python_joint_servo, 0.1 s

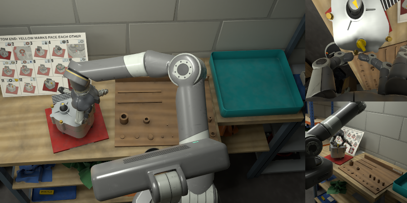R joints 14 57 67 97 -80 79 78, 551 292 175, 0 -1 -100, 86 -51 0, 12, tips 0 -19 158, 30 123 159, 0 16 160, -30 124 157. Torso joints 865. Base. Camera -229 240 1441, 52 -15 -84, -21 -98 4
arm.servo_j([0.237, 1.002, 1.172, 1.696, -1.400, 1.387, 1.361])
arm.gripper.move(0.012)
arm.move_thumb(0.000, -0.019, 0.158)
arm.move_index(0.030, 0.123, 0.159)
arm.move_middle(0.000, 0.016, 0.160)
arm.move_ring(-0.030, 0.124, 0.157)
torso.move(0.865)
base.move(0.000, 0.000, 0.000)

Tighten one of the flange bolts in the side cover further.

arm.servo_j([0.230, 1.009, 1.164, 1.691, -1.403, 1.383, 1.364])
arm.gripper.move(0.011)
arm.move_index(0.030, 0.125, 0.157)
arm.move_ring(-0.030, 0.124, 0.158)
